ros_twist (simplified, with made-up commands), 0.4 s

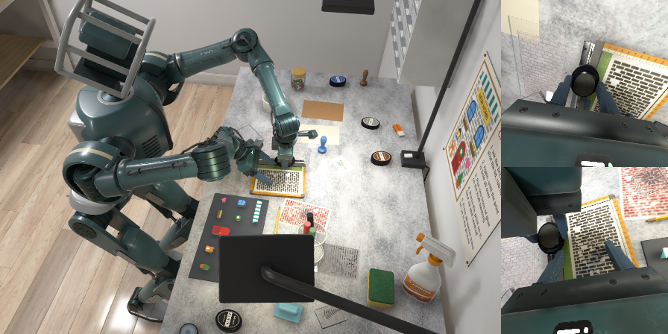R 452 86 27, 70 9 -71, 8 -100 -5, 75. L 495 148 39, -2 27 -96, 9 -96 -27, 46. Base. Camera 590 -864 1086, -14 67 -73, 98 19 -2

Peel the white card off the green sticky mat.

right_twist: {linear: {x: 0.000, y: 0.000, z: 0.000}, angular: {x: 0.00, y: 0.00, z: 0.00}}
right_gripper: {position: 0.075}
left_twist: {linear: {x: 0.000, y: 0.000, z: -0.007}, angular: {x: 0.00, y: 0.00, z: 0.00}}
left_gripper: {position: 0.036}
cmd_vel: {linear: {x: 0.000, y: 0.000}, angular: {z: 0.000}}
